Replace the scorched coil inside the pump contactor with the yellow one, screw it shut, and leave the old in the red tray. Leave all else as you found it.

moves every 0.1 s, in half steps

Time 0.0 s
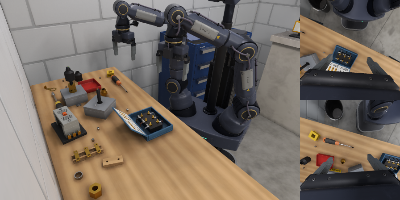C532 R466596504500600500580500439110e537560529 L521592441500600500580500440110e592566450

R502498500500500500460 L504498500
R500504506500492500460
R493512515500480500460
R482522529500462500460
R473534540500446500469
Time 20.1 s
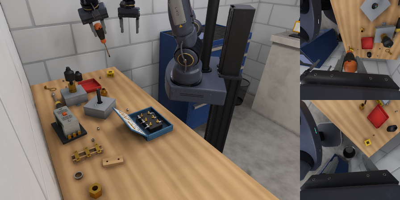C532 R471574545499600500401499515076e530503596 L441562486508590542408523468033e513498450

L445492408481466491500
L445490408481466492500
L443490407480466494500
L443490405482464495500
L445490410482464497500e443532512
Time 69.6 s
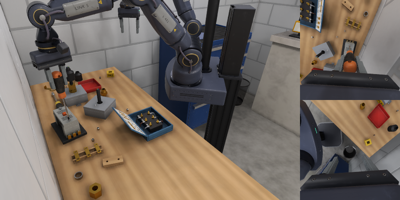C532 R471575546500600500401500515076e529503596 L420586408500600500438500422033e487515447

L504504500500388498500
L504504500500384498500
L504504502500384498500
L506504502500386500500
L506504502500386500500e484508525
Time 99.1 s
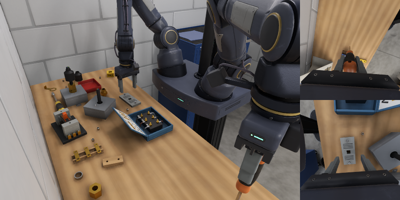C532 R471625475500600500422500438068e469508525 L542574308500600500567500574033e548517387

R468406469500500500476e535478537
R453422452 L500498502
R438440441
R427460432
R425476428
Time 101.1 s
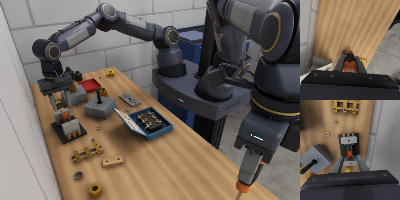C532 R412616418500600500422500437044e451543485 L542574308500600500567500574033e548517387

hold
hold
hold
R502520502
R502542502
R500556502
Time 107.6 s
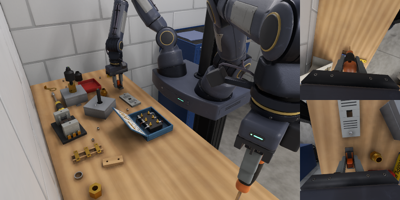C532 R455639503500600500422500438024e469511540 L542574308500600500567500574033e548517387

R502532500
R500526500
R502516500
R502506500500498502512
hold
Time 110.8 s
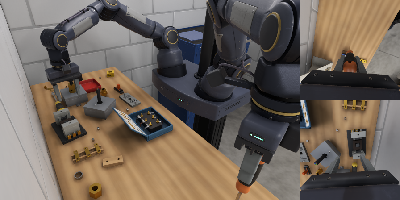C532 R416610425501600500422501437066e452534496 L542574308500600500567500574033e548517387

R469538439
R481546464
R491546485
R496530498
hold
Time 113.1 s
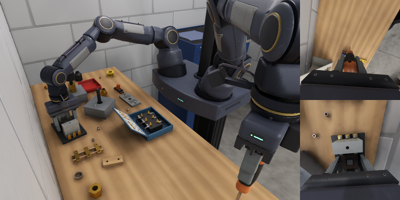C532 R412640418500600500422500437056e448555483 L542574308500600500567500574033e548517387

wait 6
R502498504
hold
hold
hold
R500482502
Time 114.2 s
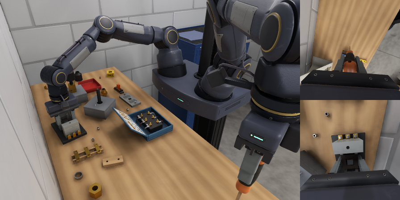C532 R412640419500600500422501437046e448555483 L542574308500600500567500574033e548517387

R500466502
R502456502
R504456504
R502456502
R502456502
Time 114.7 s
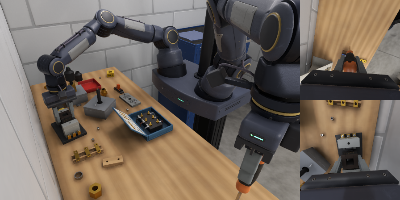C532 R412629419500600500422500437046e449549484 L542574308500600500567500574033e548517387

R500448502
R500434502
R502414502
R502400506e514468503
R501394518e511464515
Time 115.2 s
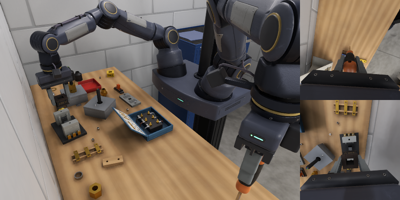C532 R412607419500600500422500437046e452540486 L542574308500600500567500574033e548517387

R501404536e510458527
R501428564e504452556
R501452590
R500476606
R500492610
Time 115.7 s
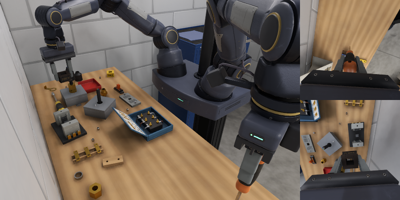C532 R412593440500600500422500437046e454526504 L542574308500600500567500574033e548517387

R499498612
R501498612
R501498612e522472584
R501498614
R499500614
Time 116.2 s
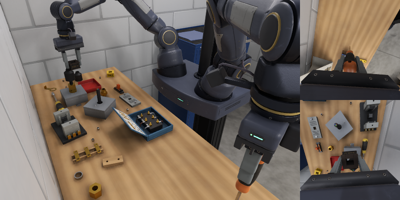C532 R412593471500600500422500437046e460516528 L542574308500600500567500574033e548517387

R502502610
R502508608
R500518608
R500534602
R501550596e515502539
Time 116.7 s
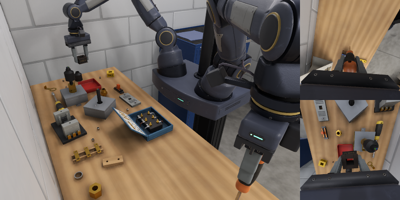C532 R412599500500600500422500437046e470511542 L542574308500600500567500574033e548517387

R502568578e500514532
R501584566e486522525
R500596548
R502600532
R503580516
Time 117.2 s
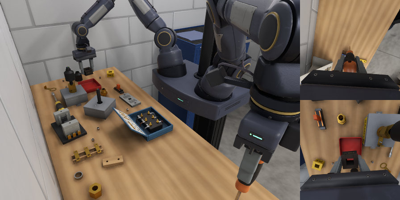C532 R412624514501600500422501437046e466517548 L542574308500600500567500574033e548517387

R504560506
R502530500
hold
hold
hold
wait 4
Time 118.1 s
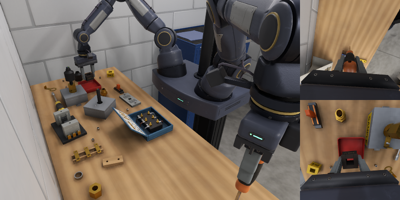C532 R412630514500600500422500437046e462521548 L542574308500600500567500574033e548517387

R500514498
R500532498
R500542498
R500542498e478528502
R500534498
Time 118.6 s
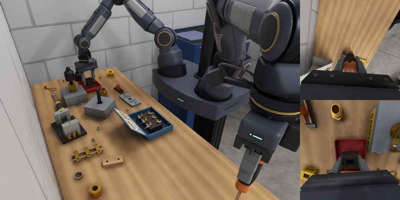C532 R412638513500600500422501437046e457526547 L542574308500600500567500574033e548517387

R500526500
R502516500
R502508500500500502512
hold
hold
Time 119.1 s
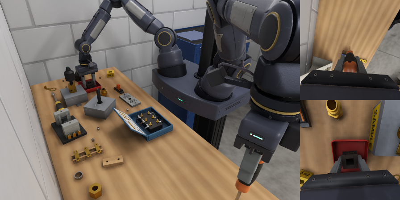C532 R412642513500600500422500437046e456528547 L542574308500600500567500574033e548517387

hold
hold
hold
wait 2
R502470502
R502438502
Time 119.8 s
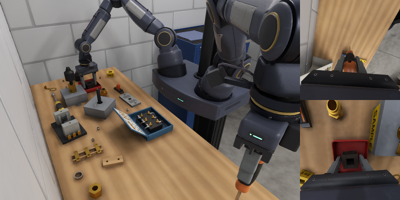C532 R412640513500600500422500437058e457527547 L542574308500600500567500574033e548517387

R502412500
R502396500
R502388502e550454508
R505388508500502500500
R514392523500506498500
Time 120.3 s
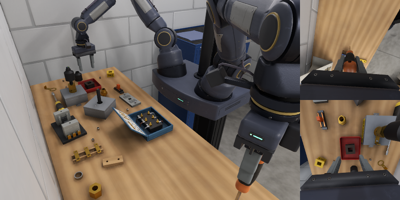C532 R412613513499600500422500438058e470513548 L542574308500600500567500574033e548517387

R523402540498510498508
R535424561500516500500
R548446578500520500500
R555470590500524500500
R557494597500526500500
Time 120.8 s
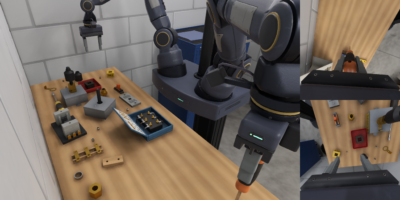C532 R423594531499600500413499451066e491501549 L542574308500600500567500574033e548517387

R553518590500526498500
R550538584500526498500
R541564571500526500500
R530584552500524500500
R518598531500520500500
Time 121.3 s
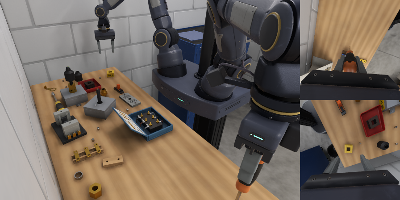C532 R434608551500600499404500474066e495500549 L542574308500600500567500574033e548517387

R511604515502516500500e443536536
R504584504502510500500
R502562502500506500500
R502530500
R504510500500502500500
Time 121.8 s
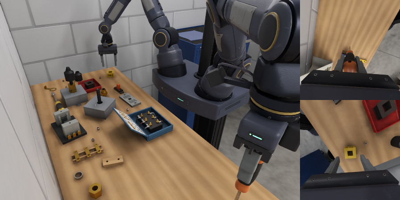C532 R436628553500600500402500483066e484508556 L542574309500600500567500574033e548517387

hold
hold
R500518502
R500540502500502502500
R502554502
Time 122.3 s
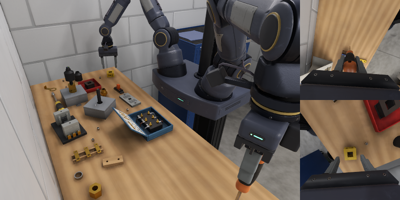C532 R435632553500600500401500484066e481510557 L542574308500600500567500574033e548517387

R502556502
R502544502
R502530502
R502516500
hold
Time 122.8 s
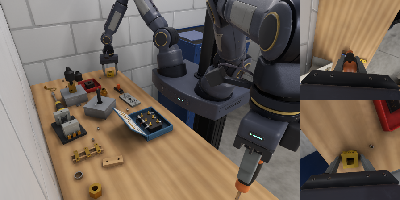C532 R436643553500600500401500484066e474516559 L542574309500600500567500574033e548517387

hold
R502498500500500500475
hold
hold
hold
hold
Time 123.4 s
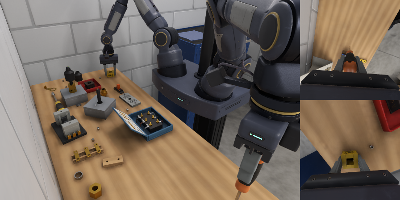C532 R436643553500600500401500484046e473516559 L542574308500600500567500574033e548517387

hold
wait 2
R502472502
R502442502
R502414498
R500400494
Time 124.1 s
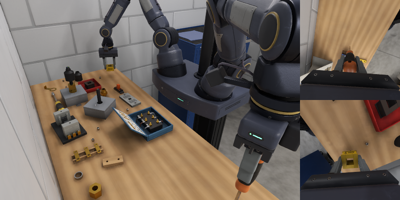C532 R436630553499600500401499484046e481510556 L542574309500600500567500574033e548517387

R499392486
R498394476500498500500
R495400462500496500500
R492408447500494498500
R489422431500492498500
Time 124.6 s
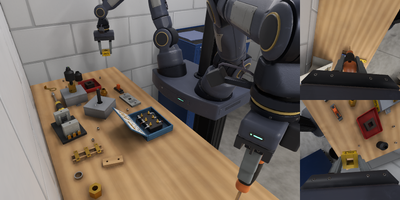C532 R434603542500600500402500481046e497499548 L542574308500600500567500574033e548517387

R486436419500492500500
R485454411498492500500
R485468405498490500500
R484482398500490500500e461516507
R482490396500490502500
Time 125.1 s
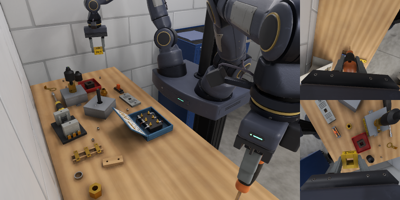C532 R429593516500600501404500472046e494499547 L542574308500600500567500574033e548517387

R484496396498490500500
R484496394498488500500
R482498394500488500500
R484500396500490502500
R484500396498490502500
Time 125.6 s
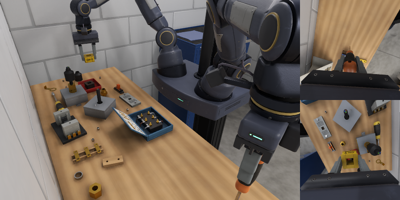C532 R424593487500600500407500462046e476507542 L542574308500600500567500574033e548517387

R484498394498488500500
R484498394500488500500e434542443
R484498396500490502500e439542437
R484498398498490502500
R484498394498490500500
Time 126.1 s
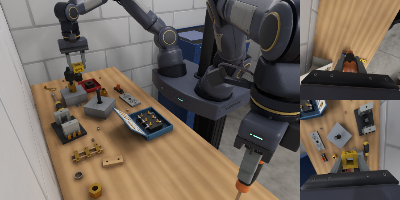C532 R419593457500600500412500453046e460517526 L542574308500600500567500574033e548517387

R484500396500490500500
R482504394500488500500
R484514400500488502500
R485528403498488502500
R486550415498488502500
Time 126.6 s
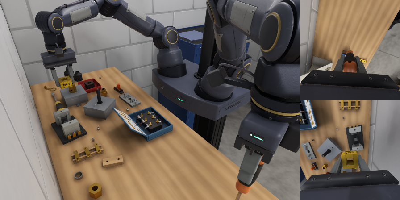C532 R414598429500600500417500444046e453530500 L542574308500600500567500574033e548517387

R487568429498490500500e486572425
R490586449500490500500e486574443
R494594469500492502500
R497580486498494502500
R498556498
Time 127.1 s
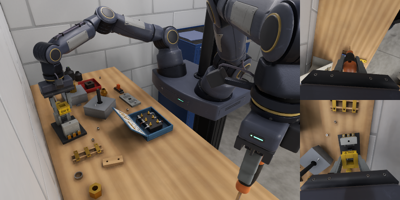C532 R412620418500600500422500438046e449546486 L542574308500600500567500574033e548517387

R500528502500498500500
hold
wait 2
R502498504
hold
R500504504498500500500
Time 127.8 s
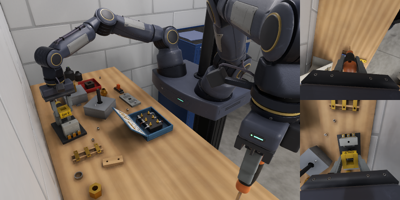C532 R412622418500600500422500437046e449548486 L542574308500600500567500574033e548517387

R500518504
R502530504
R502536504
R500532504
R500526504
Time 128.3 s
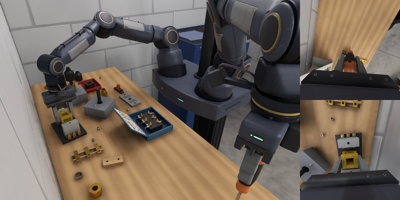C532 R412630419500600500422500437046e448551486 L542574308500600500567500574033e548517387

R502516502
R502510502
R500506502
R502508502
hold
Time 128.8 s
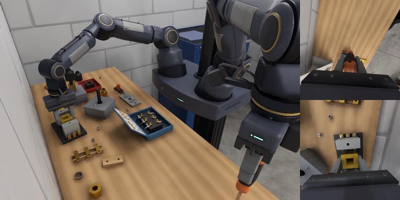C532 R412634419500600500422500437046e448553485 L542574308500600500567500574033e548517387

R502500502
hold
hold
R500510502
R502522502
R502524504
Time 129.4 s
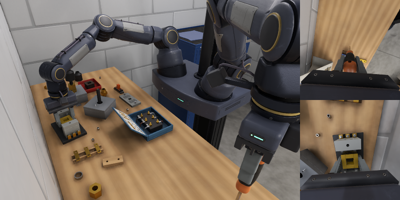C532 R412637418500600500422500437046e447554485 L542574308500600500567500574033e548517387

R502518504
R500510504
R500504502500500500512
hold
hold
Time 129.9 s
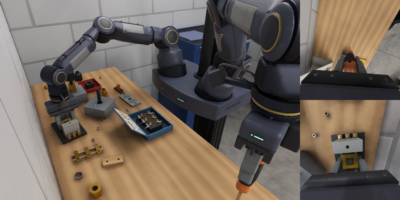C532 R412640419500600500422500437046e447556484 L542574308500600500567500574033e548517387

hold
R502500502
hold
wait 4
R502498504
hold
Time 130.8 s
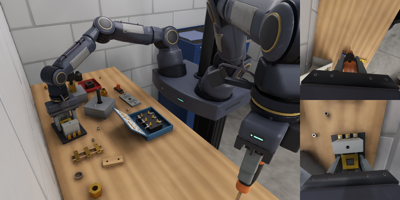C532 R412640419500600500422500437058e447556485 L542574308500600500567500574033e548517387

hold
hold
R500472502e500496506
R502442504
R502414504
R504400506
